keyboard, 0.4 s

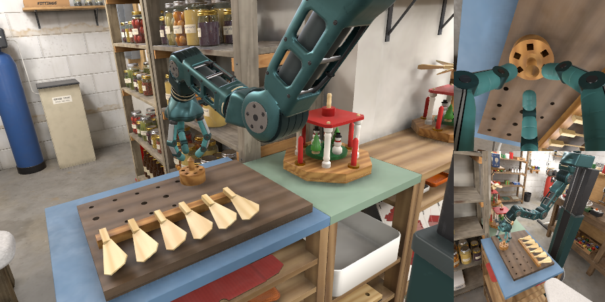R -121 308 796, 0 100 0, 40 0 -91, 34, tips 0 -25 152, 22 13 152, -22 13 153. Base. Camera 1213, -2 36 93, 100 6 0

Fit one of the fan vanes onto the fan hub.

> a28 r7 s60 i2 q2 j1
